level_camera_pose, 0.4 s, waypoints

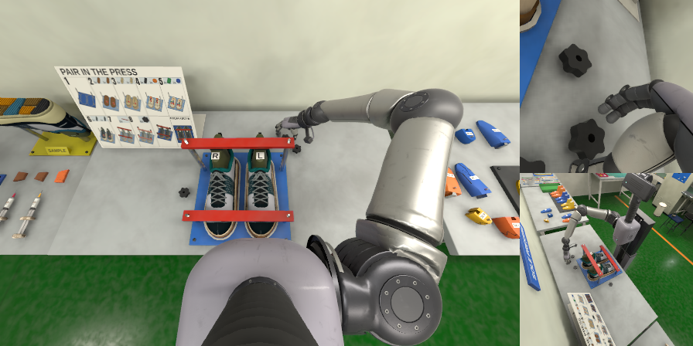R 110 610 443, 0 100 -1, -89 0 46, 52, tips 13 7 105, 20 72 105, 5 72 106, -9 34 55. Base. Head 0 66. Camera 1441, 0 91 41, 100 0 0
R528652361500600499411500546052t500500500i500500500m500500500r500500500 B500500500 E500500

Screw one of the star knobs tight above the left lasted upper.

R528656361500600500411500546052r501500499
